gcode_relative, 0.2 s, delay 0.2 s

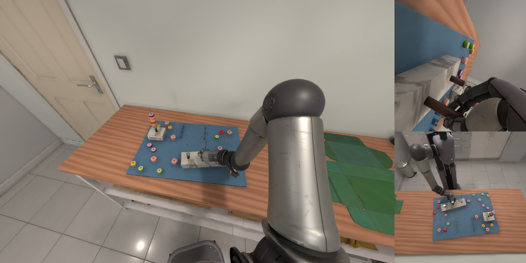R 491 -146 97, 82 -5 -57, 5 100 -2, 9, tips 14 29 105, 20 51 106, 5 50 105, -8 36 47. Base. Camera 130 -20 635, 68 -16 -72, -23 -97 0

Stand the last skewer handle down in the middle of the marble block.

G91 G1 X-0.9 Y0.4 Z-4.8 A0.0 B0.0 C0.0 S0.0
